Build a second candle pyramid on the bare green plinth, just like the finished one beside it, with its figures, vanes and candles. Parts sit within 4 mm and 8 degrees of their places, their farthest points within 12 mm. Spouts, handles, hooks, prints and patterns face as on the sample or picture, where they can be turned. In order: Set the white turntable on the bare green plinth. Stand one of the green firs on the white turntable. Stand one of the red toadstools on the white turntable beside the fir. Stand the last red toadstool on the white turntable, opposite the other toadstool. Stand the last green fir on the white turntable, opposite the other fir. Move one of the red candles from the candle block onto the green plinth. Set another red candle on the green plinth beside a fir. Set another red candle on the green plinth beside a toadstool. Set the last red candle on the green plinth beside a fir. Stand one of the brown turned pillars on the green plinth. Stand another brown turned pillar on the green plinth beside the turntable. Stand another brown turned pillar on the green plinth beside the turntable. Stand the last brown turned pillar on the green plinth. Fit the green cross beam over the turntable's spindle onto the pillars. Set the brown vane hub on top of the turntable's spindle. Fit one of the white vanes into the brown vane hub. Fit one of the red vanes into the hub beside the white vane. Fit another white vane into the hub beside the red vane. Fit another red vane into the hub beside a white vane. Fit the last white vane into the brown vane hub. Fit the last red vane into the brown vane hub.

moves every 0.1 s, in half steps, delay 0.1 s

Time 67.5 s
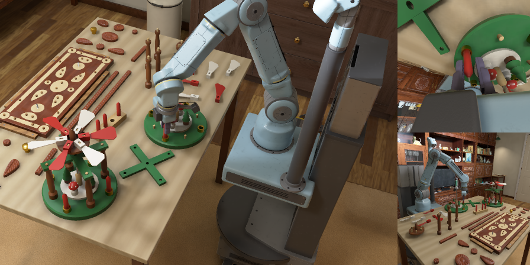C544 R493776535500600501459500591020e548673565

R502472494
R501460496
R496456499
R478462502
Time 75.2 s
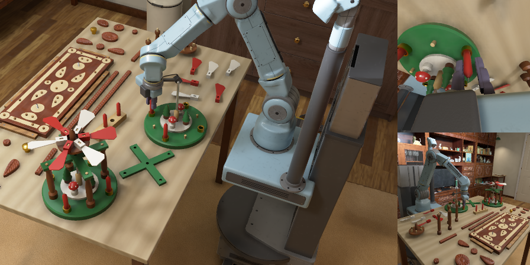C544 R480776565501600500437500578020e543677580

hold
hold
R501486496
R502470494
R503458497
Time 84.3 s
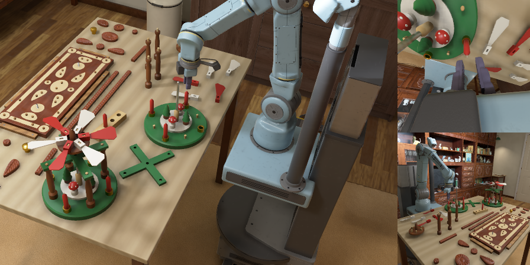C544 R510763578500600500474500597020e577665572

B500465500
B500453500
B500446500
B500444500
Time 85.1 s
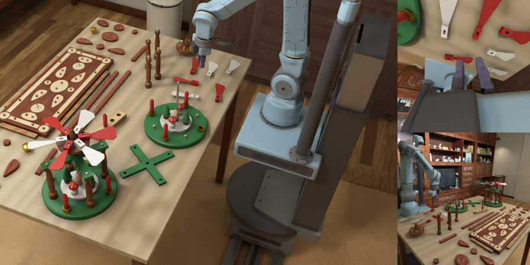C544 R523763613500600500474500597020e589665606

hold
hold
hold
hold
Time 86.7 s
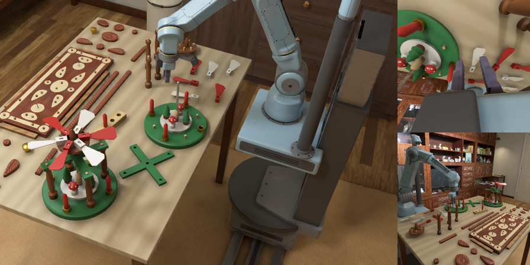C544 R488766588496600500482499598027e557676611

R394502429498520510500
R396502423498520510500
R399502422500520511500
R405500416500518511500
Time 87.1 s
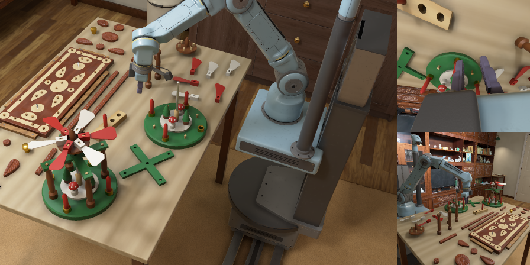C544 R465767572489599500497500600027e540688602

R415500413499516508500
R433502422500512506500
R452504435500508504500
R470504455
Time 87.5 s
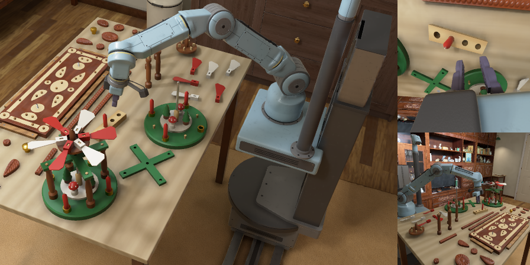C544 R447767554484599502509499600027e528704586

R483506472
R493502489
R497500497
hold
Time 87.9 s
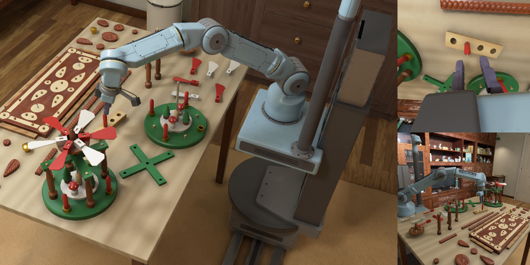C544 R442768547483599503511499599027e524711580

hold
R496518500
R494538500
R491548501
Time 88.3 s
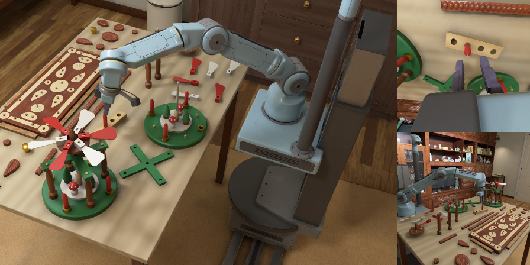C544 R442769547483598502511499599027e524712580

R493540502
R494532504
R498522506
R499512504
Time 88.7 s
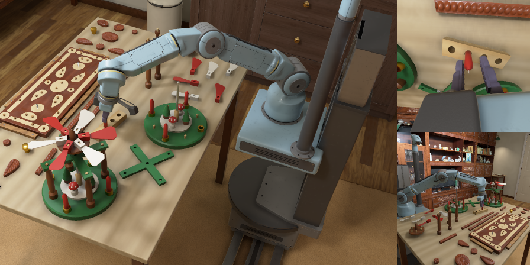C544 R440779547483599502511499599027e522715580

hold
hold
R500498500500500500473
hold
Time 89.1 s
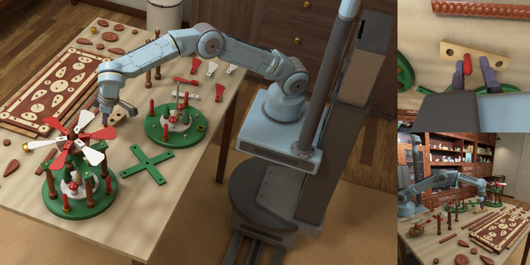C544 R440780547483598502511500599027e521716581

hold
hold
hold
hold
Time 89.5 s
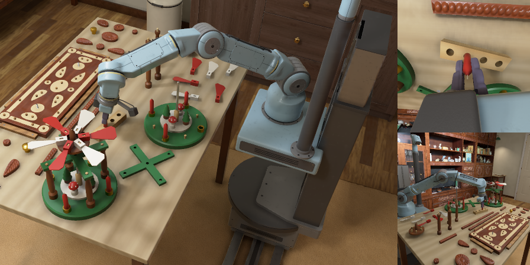C544 R440780547483598502511500599013e521716581

hold
hold
R500488500
R502474501
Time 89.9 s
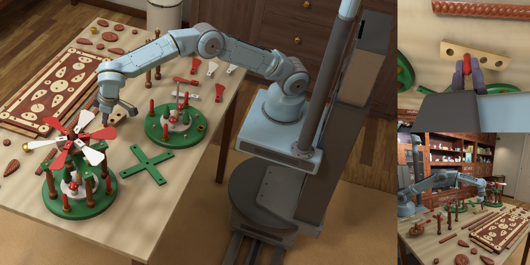C544 R440780547483598502511500599012e521716581

R506458500
R513450499
R535442498500502500500
R560440499500504500500
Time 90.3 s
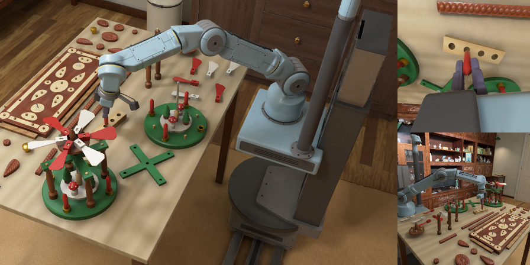C544 R441772547483598502511500599012e524712581

R584438499500506500500e564412524
R599440496500510500500
R605444494501512498500
R610446492501512498500
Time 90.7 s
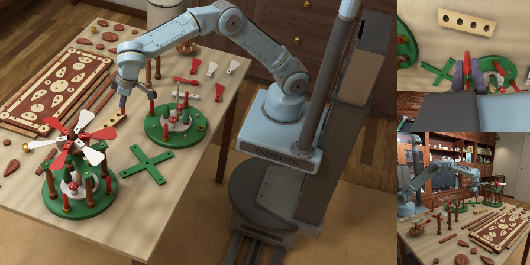C544 R458759547482598503516500599012e537694585

R610452492501512498500
R612460491500512500500
R614480491501512498500
R616500498501512498500
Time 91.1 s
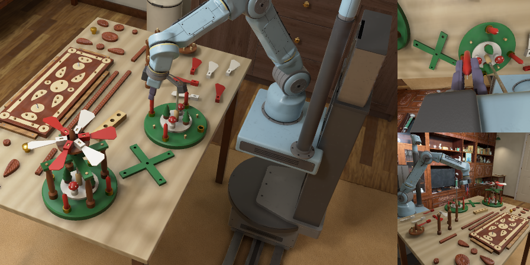C544 R482748545482598505525500597012e557678587

R613524506501512498500
R609544511500512500500
R596562512500510500500
R581570513501508498500
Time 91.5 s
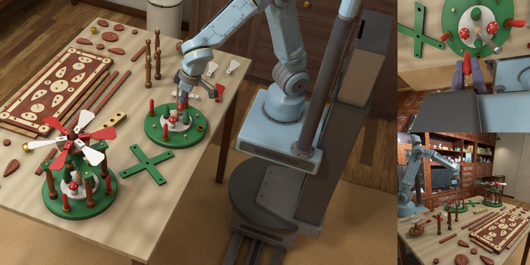C544 R507753546483598506534500594012e574670591

R556568510501504498500
R535560509
R518546504
R508528501
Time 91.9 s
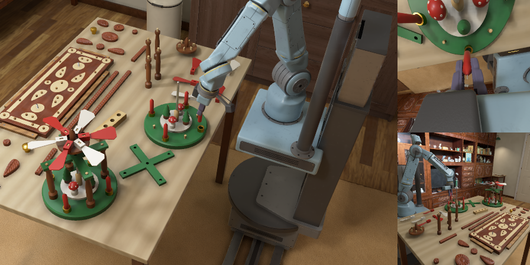C544 R520767549484598507537499593012e577669590

R502512501
R500504500500502500500
hold
hold
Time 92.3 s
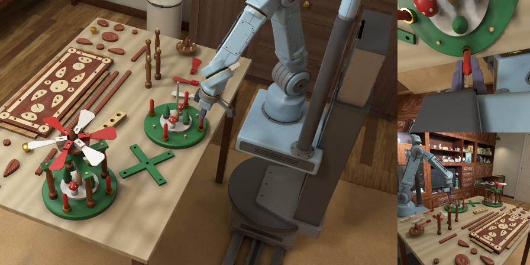C544 R522771549484598507537499593012e576670589

hold
R498502499498500499500
R499506497499500497500
R501510498
R500510500
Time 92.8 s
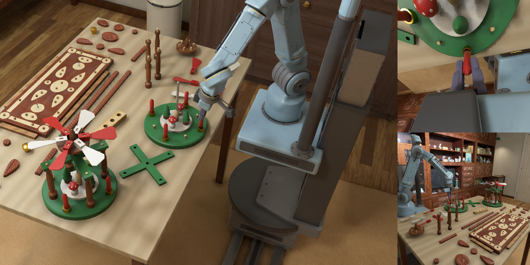C544 R521772549485599507538500593012e575670589

R500510500
R500512500
R500512500
R500512500
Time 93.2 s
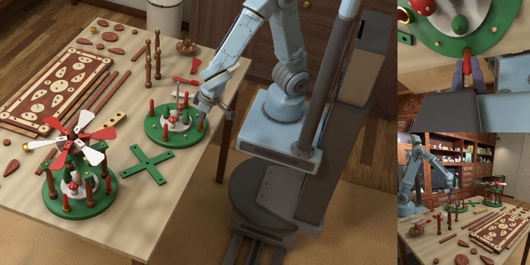C544 R521774548485599507538499593012e573671588

R500514500
R500516500
R500516500
R500514500
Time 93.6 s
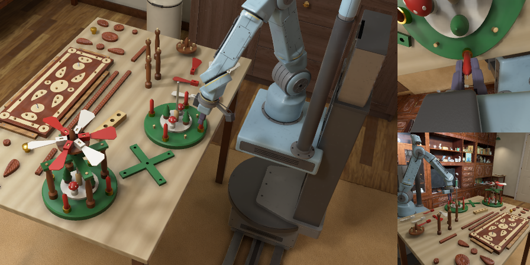C544 R521776548485599507538499593012e572671587

hold
hold
R500506500
R498500499498500499510
R498498499498500499508
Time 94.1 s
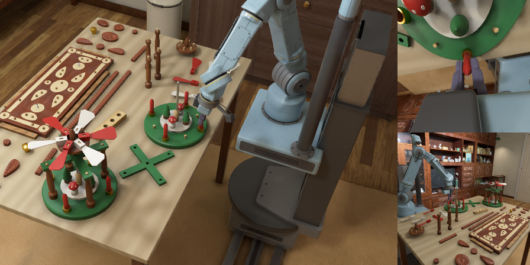C544 R521776548485599507538499593012e572671587

hold
hold
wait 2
R501488496
R503472493
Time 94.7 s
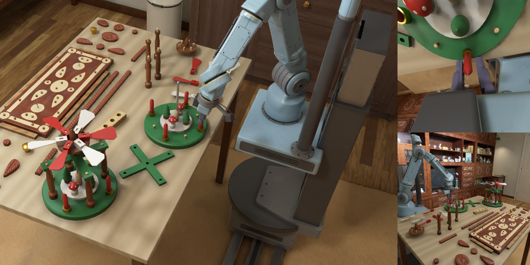C544 R521776548485599506538500593020e572671588

R505458493
R506448500500500500497
R501444515
R490448533501500498500
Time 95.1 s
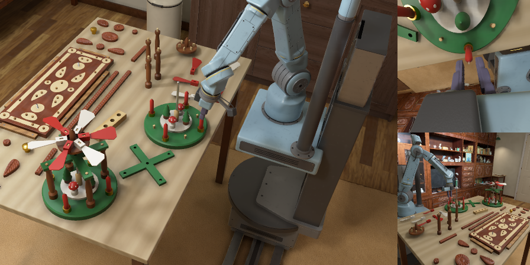C544 R522767547485599506538500593020e577669590

R477454562500500496500
R465460587496498492500
R458466606496498492500
R455476609496500492500
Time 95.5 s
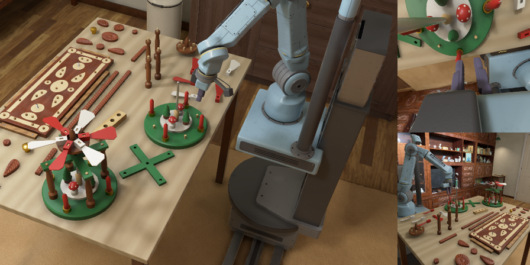C544 R518757560488599505537500593017e583667597

R454482613497500490500
R451486614497498490500
R452490612497498490500
R454492613496498492500
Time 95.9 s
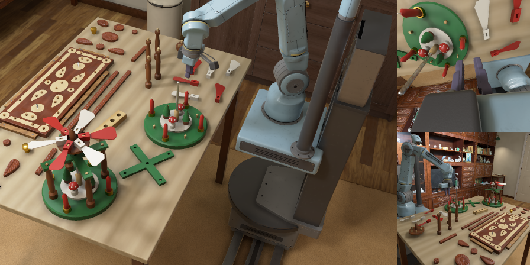C544 R508752585495600502537500593017e581667603

R453494615498500493500
R453492615500500496500
R453494615
R453496615
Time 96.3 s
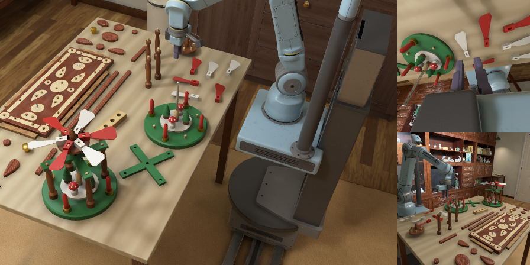C544 R497751610500600500536500593017e573669609

R453498615
R454500613
R456500612
R457502610500500500500
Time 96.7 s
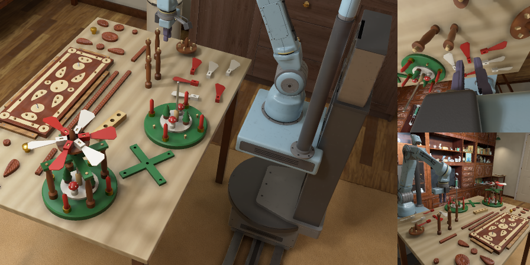C544 R487750635500600500536500593017e563674618

R465504594
R473504573
R483504547
R490506528
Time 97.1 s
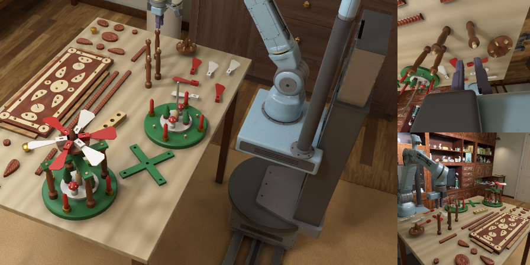C544 R479750655501600500536500593017e553681627

R495504513
hold
hold
hold
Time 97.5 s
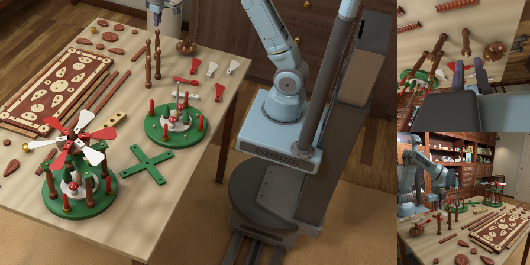C544 R478751659500600500536500593017e551682629

hold
hold
hold
R501500498
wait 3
R500512500
R500524500
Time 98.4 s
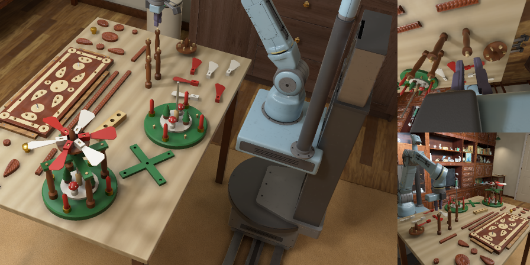C544 R478751659500600500536500593017e552682629

R500528500
R501526503
R501520503
R502514505
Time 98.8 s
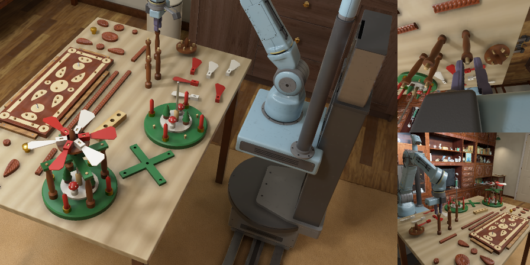C544 R478757659500600500536500593017e551683629

hold
hold
R500500500500500500482
hold
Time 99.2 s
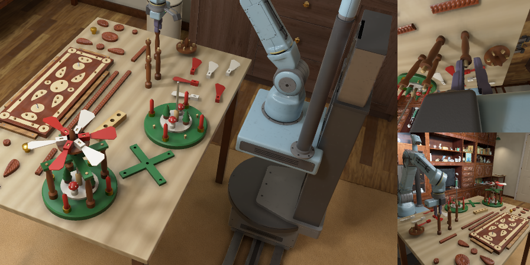C544 R479758659500600500536500593017e550683630

hold
hold
hold
hold
